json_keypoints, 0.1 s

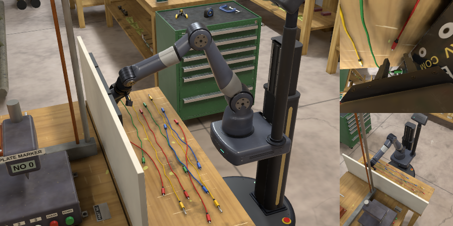R 607 -203 57, 29 -49 -82, 86 51 0, 41. Base. Camera 890 1478 1051, -27 -80 -53, -94 33 -3
{"arm": {"points": [572.8, -144.0, 155.7, 581.0, -218.6, 57.1, 633.9, -187.5, 57.2]}, "base": [0.0, 0.0, 0.000]}

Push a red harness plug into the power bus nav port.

{"arm": {"points": [570.5, -141.1, 140.7, 578.8, -215.8, 42.3, 632.0, -185.3, 42.7]}}
